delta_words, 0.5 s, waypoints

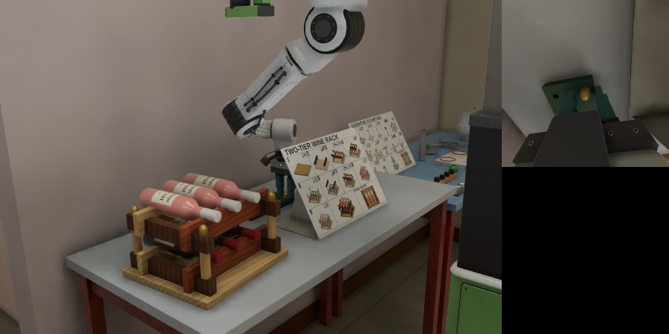R 107 581 1697, 1 100 0, 74 0 -68, 37. Base. Camera 619, -1 27 96, 100 3 0

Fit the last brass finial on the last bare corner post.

R left 1 down 4 tipaway 0 close 37 B500500500
